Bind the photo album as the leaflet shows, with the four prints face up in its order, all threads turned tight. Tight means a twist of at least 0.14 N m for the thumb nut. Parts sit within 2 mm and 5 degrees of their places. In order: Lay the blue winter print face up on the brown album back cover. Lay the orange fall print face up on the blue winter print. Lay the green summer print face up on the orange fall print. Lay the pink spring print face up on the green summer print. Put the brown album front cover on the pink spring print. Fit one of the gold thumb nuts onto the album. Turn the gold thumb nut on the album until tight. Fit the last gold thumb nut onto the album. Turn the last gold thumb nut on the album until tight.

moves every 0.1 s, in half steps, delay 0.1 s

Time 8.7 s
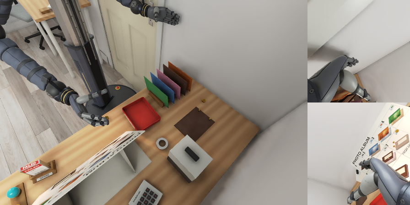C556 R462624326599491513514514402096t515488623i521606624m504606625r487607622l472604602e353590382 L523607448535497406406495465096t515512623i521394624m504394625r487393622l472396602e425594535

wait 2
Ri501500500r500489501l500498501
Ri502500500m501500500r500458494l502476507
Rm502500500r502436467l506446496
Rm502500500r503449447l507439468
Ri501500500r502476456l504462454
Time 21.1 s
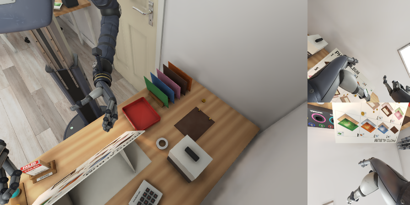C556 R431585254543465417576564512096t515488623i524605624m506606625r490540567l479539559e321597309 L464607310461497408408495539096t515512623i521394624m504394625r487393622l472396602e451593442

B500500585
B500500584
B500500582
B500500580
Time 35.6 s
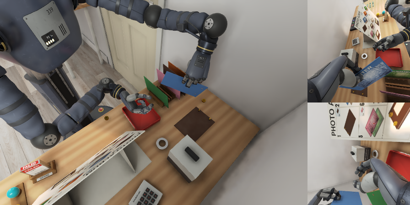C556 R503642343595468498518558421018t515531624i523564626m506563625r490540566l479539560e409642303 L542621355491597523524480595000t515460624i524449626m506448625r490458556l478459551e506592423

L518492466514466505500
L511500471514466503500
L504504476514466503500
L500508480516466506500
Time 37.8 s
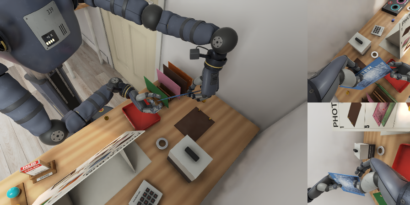C556 R515638343594466498519557420018t515531624i523564626m506563625r490540566l479539560e417640306 L543624342463587533469455584000t515460624i524449626m507448625r490458556l478459551e505584406

R510496499
hold
hold
Rt500505500i500495500m500495500
hold
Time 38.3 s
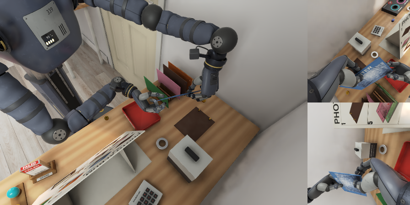C556 R516638343594466498518557420018t515531624i523564626m506563625r490540566l479539560e418639306 L543623342463587533469455584000t515460624i524449626m507448625r490458556l478459551e505585406

Rt500505500i500494500m500495500
Rt500505500i500494500m500495500
Rt500504500i500494500m500495500
Rt500504500i500494500m500495500
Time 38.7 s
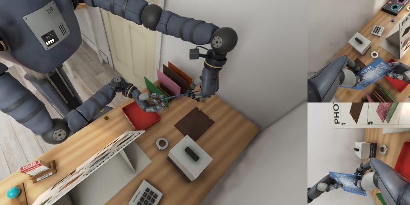C556 R516638343594466498518557420004t515537624i524556626m506556626r490540566l479539560e418639306 L543623342463587533469455584000t515460624i524449626m507448625r490458556l478459551e505585406

Rt500505500i500495500m500495500
Rt500504499i499497499m500498499
Rt501515494i498493496m500494496r500501498l500500498
Rt503525488i497489494m499490493r500500497l501500497
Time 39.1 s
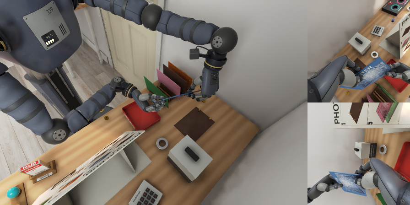C556 R516638343594466498518557420000t515538625i524552626m506553626r490540566l479539560e418639306 L543623342463587533469455584000t515460624i524449626m507448625r490458556l478459551e505584406

Rt503527487i497487494m499488493
R500500500i497486494m499487493r500500497l501501497
Rr500500497
Rl500500498 Lt503482493
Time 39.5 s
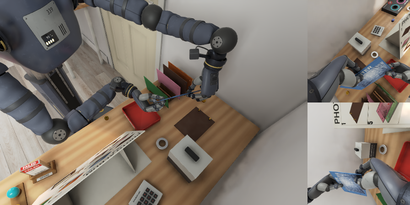C556 R516638343594466498518557420000t515541624i524552625m507552625r490540563l479539557e418639306 L543624342463587533469455584000t516460624i524449626m507448625r490458556l478459551e505585406

Rr500500497l500500498
Rl501498499
hold
hold
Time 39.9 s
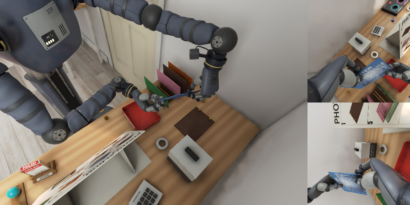C556 R516638343594466498518557420000t516541624i526551625m509552625r490540559l479538554e418639306 L543623342463587533469455584000t516460624i524449626m507448625r490458556l478459551e505585406

hold
Rr500501500
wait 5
Lt502491497i499505498m499504498
Lt499500500i500501500m500501500
Lt500501500i500498500m500498500
Lt500502500i500497500m500497500
Lt500503500i501493501m500496500
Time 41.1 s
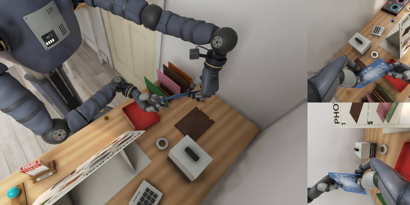C556 R516638343594466498518557420000t516541624i526551625m509552625r490540559l479538554e418639306 L543623342463587533469455584000t515462625i524448626m507447626r490458556l478459551e505584406

Lt500507500i501488500m500491500r500501502l500501501
Lt500507500i500486499m500493500r500503503l501503503
Lt500503500i499492499r500502506l500502505
Li499498499r500501504
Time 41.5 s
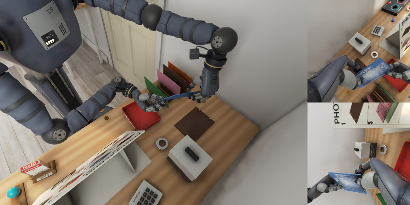C556 R516638343594466498518557420000t516541624i526551625m509552625r490540559l479538554e418639306 L543623342463587533469455584016t515469625i524438626m507439626r490460558l479461553e505584406

Lr500500503l500500503
L505488494r500500502
L514466483r500500502l501500502
L528452485498502496500r500500502
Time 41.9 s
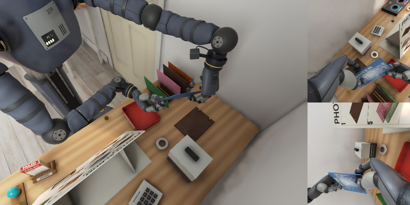C556 R516638343594466498518557420000t516541624i526551625m509552625r490540559l479538554e418639306 L544623342463587533469455584016t515469625i523438625m507438626r490460562l478461556e505583405

L542448498493504485500r500500502l501500502
R504504498504500502500 L553464517490508477500r500500502l500500502
R512512499510502505500 L554490538489510471500r500500502
R520520500517502510500 L553522548487512469500e520538580
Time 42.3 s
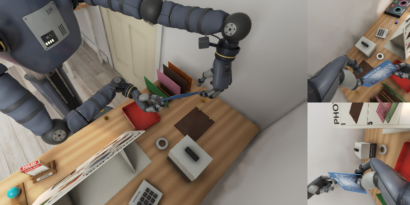C556 R517639342594467497518559421000t516541624i526551625m509552625r490540559l479538554e418639307 L554613342475592530468463587016t515468625i523438625m507438626r490460565l479461559e506576405

R524526496525500515500 L553552550487512469500
R527530493528500517500 L551568547487512469500
R529532491528500517500 L550576545487510469500
R529530491528500517500 L550576545485510468500
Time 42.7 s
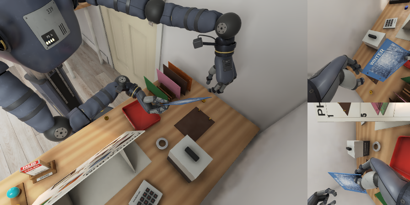C556 R522644341597477492511572431000t516541624i526551625m509552625r490540559l479538554e419639309 L565623351497597523468477592016t515468625i523438625m507438626r490460566l479461560e508585418

R529530493528500519500 L551578547485512468500
R529530493528500519500 L551578547487512469500
R529530491528500517500 L552580545487510469500
R529532489528500517500 L550580545487510469500
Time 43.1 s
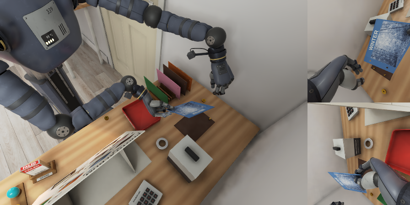C556 R529653339599494488499587450000t516541624i526551625m509552625r490540559l479538554e422638311 L579641362525596511474495596016t515468625i523438625m507438626r490460566l479461560e504600434

R529530491528500517500 L552578545487512469500
R529530493528500519500 L546570543489510471500
R531530491528500519500e531480489 L537558536490508475500
R527530493527500515500e532478483 L526540523494506483500
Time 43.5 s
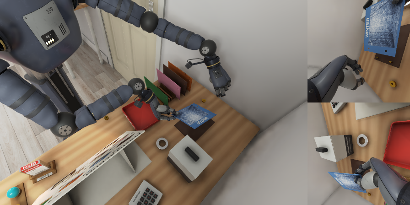C556 R535659337599508488488594467000t516541624i526551625m509552625r490540559l479538554e425637312 L589656370543590502481508598016t515468625i523438625m507438626r490460566l479461560e500607437

R521528492521500512500e524482486 L517524512497504490500
R513522495513500507500e517486490 L508512505499502494500
R504518498e511488489 L502506502
R500512500
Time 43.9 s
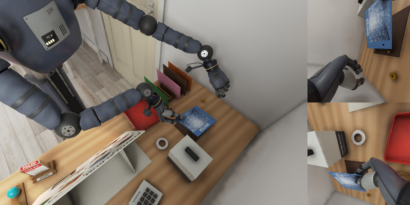C556 R540666336598519490479596482000t516541624i526551625m509552625r490540559l479538554e431633310 L593662374552586497485513598016t515468625i523438625m507438626r490460566l479461560e499610436

R498508498500500502500
hold
R500500500
hold
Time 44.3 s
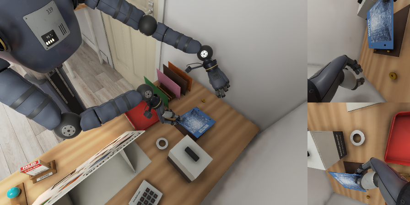C556 R540668336597520490478596483000t516541624i526551625m509552625r490540559l479538554e432632309 L593662374552586497485513598016t515468625i523438625m507438626r490460566l479461560e499610436

hold
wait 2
R503506506506500499500
R507516513512500497500
R509522515514502497500
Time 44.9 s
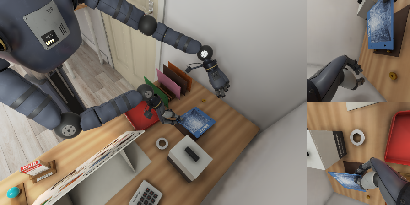C556 R540668337598520490479596484000t516541624i526551625m509552625r490540559l479538554e432632309 L593662374552586497485513598016t515468625i523438625m507438626r490460566l479461560e499610436

R509522515512502497500
R505518511508500497500
R500516502
R498510500498500502500
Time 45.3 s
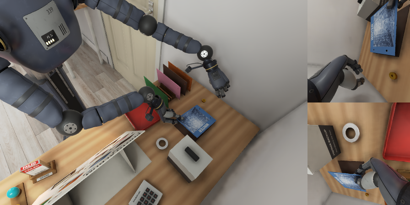C556 R542673340598518491481598493000t516541624i526551625m509552625r490540559l479538554e432633312 L593662374552586497485513598016t515468625i523438625m507438626r490460566l479461560e499610436

R500504500495500506500
R502500502
hold
hold
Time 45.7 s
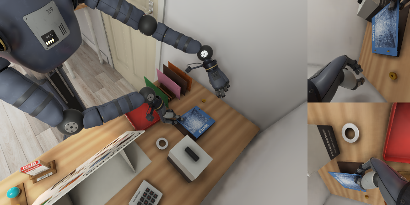C556 R542674340597521491479597491000t516541624i526551625m509552625r490540559l479538554e433632313 L593662374552586497485513598016t515468625i523438625m507438626r490460566l479461560e499610436

hold
R500500500
R500500502
hold
R502500502
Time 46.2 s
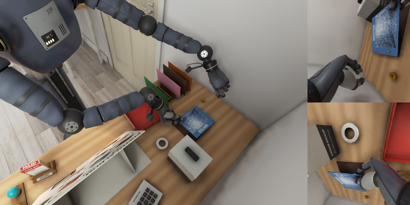C556 R542674340597521491478597491000t516541624i526551625m509552625r490540559l479538554e433632313 L593662374552586497485513598016t515468625i523438625m507438626r490460566l479461560e499610436

R502500500
R502498498
R498500496
hold
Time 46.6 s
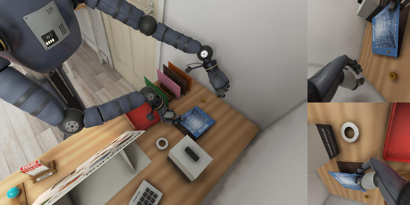C556 R542674340597521491478597491000t516541624i526551625m509552625r490540559l479538554e433632313 L593662374552586497485513598016t515468625i523438625m507438626r490460566l479461560e499610436

hold
hold
hold
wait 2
Rt501513495i497494498m498493497
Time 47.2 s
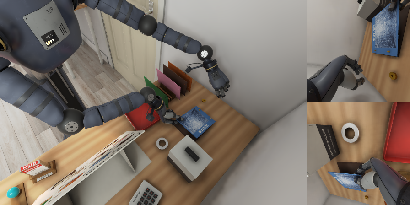C556 R542674340597521491478597491000t516541624i526551625m509552625r490540559l479538554e433632313 L593662374552586497485513598016t515468625i523438625m507438626r490460566l479461560e499610436

R500498502t501500500i500499500m500499500
Rt500499500i500501500m500501500
Rt500498500i501503500m500503500
Rt500498499i501505500m500504499
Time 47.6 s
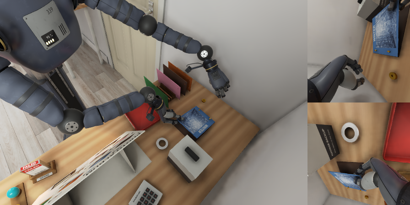C556 R542674340597521491478597491000t516538625i526552625m509554625r490540559l479538554e433632313 L593662374552586497485513598016t515468625i523438625m507438626r490460566l479461560e499610436

Rt499493499i501510500m501509499r500500502l500500501
Rt499493500i499509500m499509500r500499503l500500502
Ri498506500m498506501r500498503l500501504
Ri497503500r500500502
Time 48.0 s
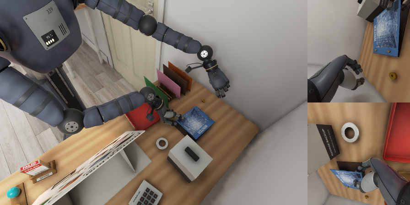C556 R542674340597521491479597491017t515531624i526562625m508564625r491539562l479538556e433632313 L593662374552586497485513598016t515468625i523438625m507438626r490460566l479461560e499610436

Rm498500500r500500502l500501503
R500502498501500506500r500500502 L493492505502504500500
R502504496503502514500 L478480514504512502500
R509504495506502523500r500500502l500500501e537470496 L463466524507520507500
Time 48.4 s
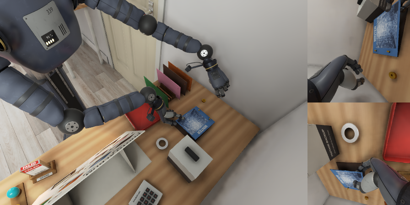C556 R542675339597524490475597492018t515530624i524564625m507564625r491539564l479539559e433632313 L592661375551586497487511598016t515468625i523438625m507438626r490460566l479461560e499610437

R511508495509502531500e553452491 L450456533511526509500
R513510493510504535500e559442496 L444448537513530511500
R513510493512504537500r499501501e559438508 L442448536515532512500e504470557
R509510489512504535500e555440518 L442450536515532512500
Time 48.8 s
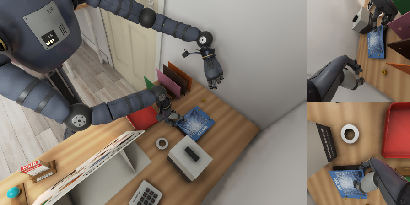C556 R544678338588546490454589499018t515530624i524564625m506564625r491539566l479539560e443623312 L581652381545589495506503600016t515468625i523438625m507438626r490460566l479461560e498608449

R505510486511504533500e548442525 L442454536515532512500
R496508479508502525500e529460509 L442462536513532511500
R481506470505500513500e505488470 L444470535513532513500
R467506467502500504500m500503502e484504442 L444478535515532514500
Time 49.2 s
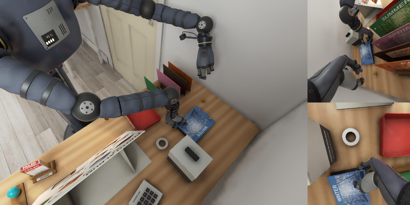C556 R543680334576564492436577506017t515530624i524564625m506561624r490540566l479539560e452611313 L567642391535593495532493594016t515468625i523438625m507438626r490460566l479461560e498601461

R459504468m500504502e474512437 L442484532515532512500
R458488476m500505502e472510439 L442492532515532512500
R461460488498500498500 L442498536515532512500
R464438498491498491500m500500499 L444502539515532512500
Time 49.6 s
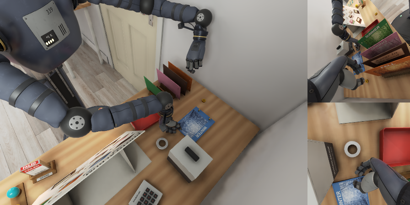C556 R535676329576564492436577506019t515530624i524564625m506565626r490540566l479539560e447613300 L554640398527596498554487583016t515468625i523438625m507438626r490460566l479461560e497598466

R467430507480494482500m500499499 L442504536513532511500
R471438511478494480500 L449506531511528511500
R477452512482496482500 L459508524511522509500
R485466509485496486500 L474512515507514507500
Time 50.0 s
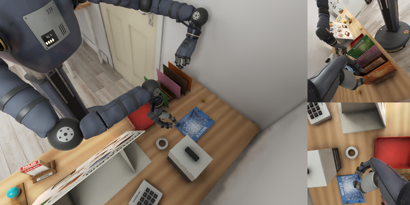C556 R529664330584553488446584494018t515530624i524564625m506564625r490540566l479539560e444612292 L544642404520598501570485570016t515468625i523438625m507438626r490460566l479461560e495597469

R491480505491498493500 L487516507
R496490504494500497500 L496514502502502500500
R498494502 L500508500
hold
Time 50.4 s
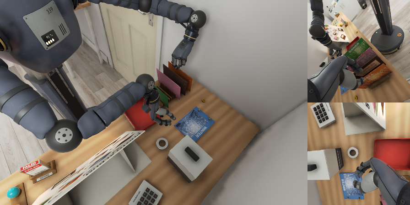C556 R527660331586548485450586487018t515530624i524564625m506564625r490540566l479539560e443611291 L541644406519598503574484566016t515468625i523438625m507438626r490460566l479461560e495598469

hold
hold
L506522501
L512542503498500502500
L514546505498502504500
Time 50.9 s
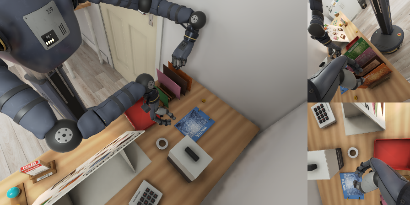C556 R527660331586548485450586487018t515530624i524564625m506564625r490540566l479539560e443611291 L542646406519598503573484566016t515468625i523438625m507438626r490460566l479461560e495599469

L515540508495502506500
L512530505495500506500
L508520505
L504510502498500500500
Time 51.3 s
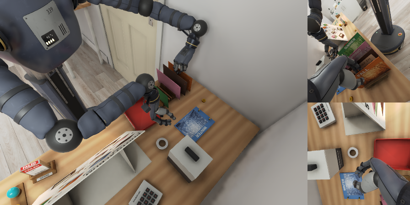C556 R527660331586548485450586487018t515530624i524564625m506564625r490540566l479539560e443611291 L544655407515599500574489566016t515468625i523438625m507438626r490460566l479461560e495602466

hold
hold
hold
hold
R498502500495496493500 Lt500494500i500505500m500506500
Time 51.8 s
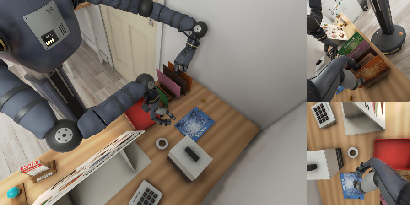C556 R527660331586548485450586487018t515530624i524564625m506564625r490540566l479539560e443611291 L545656407515599499574489566016t515468625i523438625m507438626r490460566l479461560e495602465

R496506500487494489500
R492510497480492484500 Lt500494500i500505500m499506500
R492510499476490479500 Lt500495500i500505500m499506500
R490508503476490479500 Lt500495500i500505500m500506500
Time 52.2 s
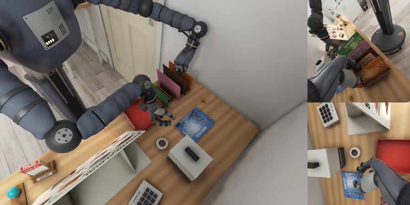C556 R527661331591538485459588475018t515530624i524564625m506564625r490540566l479539560e442612290 L545656408515599499574489566004t515462625i523443626m506444626r490460566l479461560e495602465

R485502505476490479500 Lt500495500i500506500
R483498506476490477500 Lt500495498i500502499m500502498
R481494508474490477500 Lt501488495i499503497m499505496r500499498l500499498
R479488512474492477500 Lt501482492i498506496m499508495r500500497l501500497
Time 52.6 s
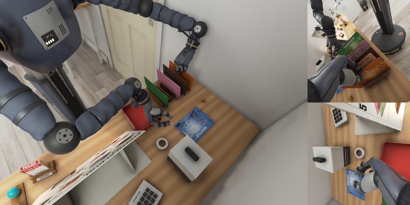C556 R524660332597520487477587457018t515530624i524564625m506564625r490540566l479539560e440614290 L545656407515599499574489566000t515461625i524447626m507447626r490460566l479461560e495602465

R476484514476492475500 L500498500i498507497l501499497
R472480517476492475500 L498480498r500500497l501499497
R466476517476494475500 L496458496r500500497
R462470518476496475500 L493432493m499509495l500500498
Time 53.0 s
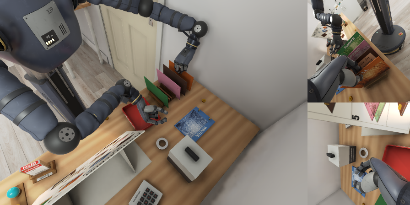C556 R518656336600500491495580440018t515530624i524564625m506564625r490540566l479539560e440616291 L545654407515599499574489566000t515458624i523446625m507447626r490460562l479460556e495601466

R460468518476496475500 L493412489502498502500t502485494r500500497l500500498
R458464522476498475500 L494404479504490504500e519464496
R456462522478498476500e485526511 L497402466506484505500i499508497r500499497l500499498
R460466518482498478500e473534507 L498404458509480507500
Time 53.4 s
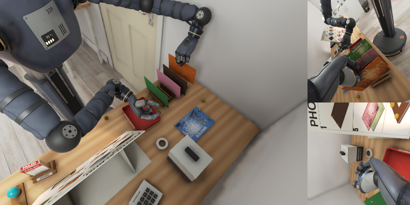C556 R510649339598483495509569428018t515530624i524564625m506564625r490540566l479539560e440616293 L544638405514599501572490568000t516458624i523446625m507447625r491460559l479460554e497596466

R469474511486500482500e475530506 L499406452511476509500
R479482506491500489500e481520506 L501416446513472509500t501485494r499499498l500499498
R488492503495500493500e486516503 L502432442513468509500
R496496502e488512503 L502448440513466509500
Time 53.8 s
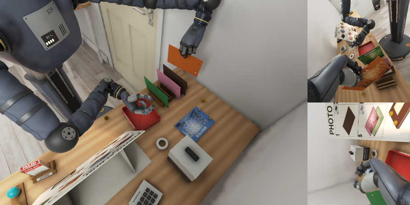C556 R503642343595470499518559421018t515530624i524564625m506564625r490540566l479539560e434623294 L543616393506599512558487581000t516458624i524446625m507447625r490459557l478458551e505587455

Re490510503 L500462442513468509500m499508496r500498499
L500472442513468507500
R498500500 L500480440513468507500
L502484440513468507500
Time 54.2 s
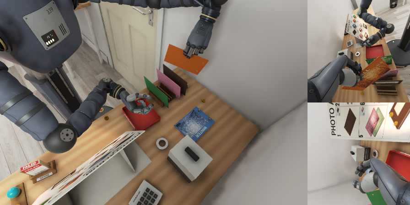C556 R503642343595469499518559421018t515530624i524564625m506564625r490540566l479539560e433624294 L543609383496598521540482590000t516458624i524446625m506447625r490457556l478458551e508583446

R500500500 L502486440513466507500
L502486440514466505500
L500488440514468505500
L500494440514468503500
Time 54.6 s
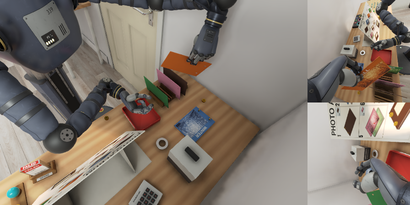C556 R503642343595469499518559421018t515530624i524564625m506564625r490540566l479539560e433624294 L543605370484595528518474595000t516458624i524446625m506447625r490457555l478458551e510579434

L502500442514466503500
L502512442514466503500
L500526442514468503500
L500550442512468501500
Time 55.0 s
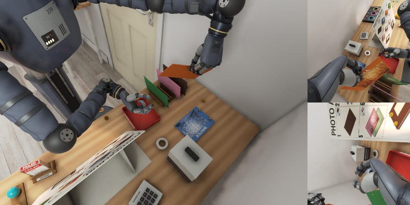C556 R503642343595469499518559421018t515530624i524564625m506564625r490540566l479539560e433624294 L543605357473590533495464593000t516458624i524446625m506447625r490457555l478458551e510576421

L501568446510468499500
L500568456508474499500
L501554468508480499500
L500534480504488500500
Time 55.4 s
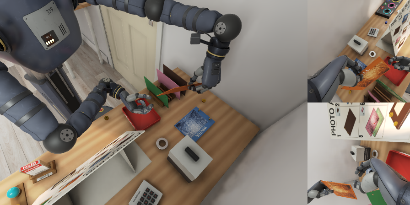C556 R503642343595469499518559421018t515530624i524564625m506564625r490540566l479539560e433624294 L543618345464587533475457587000t516458624i524446625m506447625r490457555l478458551e507579411

L499520488502494500500
L498510496
L500504498500498498500
hold
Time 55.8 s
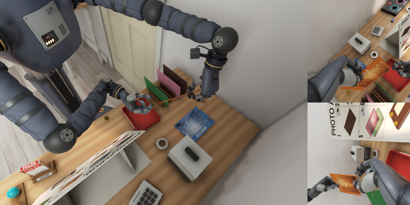C556 R503642343595469499518559421018t515530624i524564625m506564625r490540566l479539560e433624294 L543623342462586533470454584000t516458624i524446625m506447625r490457555l478458551e506580407

hold
hold
R519510492497496492500e490508497
R540518484495490485500e484510494
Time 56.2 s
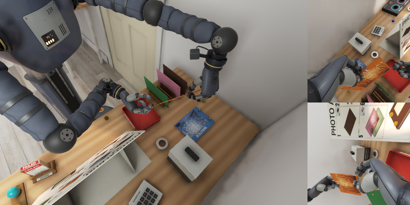C556 R503642343595469499518559421018t515530624i524564625m506564625r490540566l479539560e433624294 L543623342462587533469455583000t516458624i524446625m506447625r490457555l478458551e506581408

R548508487497492490500e496502498
R547492495498496496500
R540486502
R528488503
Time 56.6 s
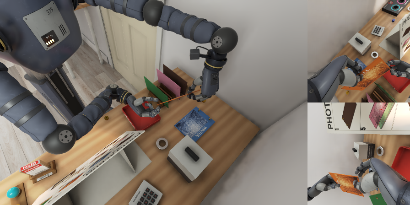C556 R513642341592462504527555421018t515530624i524564625m506564625r490540566l479539560e433624295 L543623342462587533469455583000t516458624i524446625m506447625r490457555l478458551e506581408

R514492501500500500500
hold
L498500500
hold
